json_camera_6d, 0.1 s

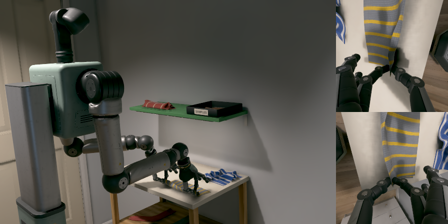R 122 368 1654, 30 84 46, 63 -54 56, 0, tips 0 -10 145, 23 77 145, 0 8 147, -23 77 145. L -24 351 1808, 36 85 37, -66 52 -55, 0, tips 0 6 146, 23 -77 145, 0 -11 148, -23 -78 145. Base. Camera 701, -6 -98 -18
{"right": {"position": [0.122, 0.368, 1.654], "rotation": [-0.714, -0.126, 0.689, 0.633, -0.535, 0.559], "gripper": 0.000, "thumb": [0.000, -0.010, 0.145], "index": [0.023, 0.077, 0.145], "middle": [0.000, 0.008, 0.147], "ring": [-0.023, 0.077, 0.145]}, "left": {"position": [-0.024, 0.351, 1.808], "rotation": [0.662, 0.044, -0.748, -0.655, 0.518, -0.549], "gripper": 0.000, "thumb": [0.000, 0.006, 0.146], "index": [0.023, -0.077, 0.145], "middle": [0.000, -0.011, 0.148], "ring": [-0.023, -0.078, 0.145]}, "base": [0.000, 0.000, 0.000]}

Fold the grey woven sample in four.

{"right": {"position": [0.115, 0.374, 1.650], "rotation": [-0.714, -0.126, 0.688, 0.634, -0.534, 0.559], "gripper": 0.000, "thumb": [0.000, 0.012, 0.133], "index": [0.023, 0.077, 0.145], "middle": [0.000, -0.025, 0.127], "ring": [-0.023, 0.077, 0.145]}, "left": {"position": [-0.030, 0.357, 1.803], "rotation": [0.661, 0.044, -0.749, -0.656, 0.518, -0.549], "gripper": 0.000, "thumb": [0.000, -0.016, 0.133], "index": [0.023, -0.077, 0.145], "middle": [0.000, 0.023, 0.128], "ring": [-0.023, -0.078, 0.145]}, "base": [0.000, 0.000, 0.000]}
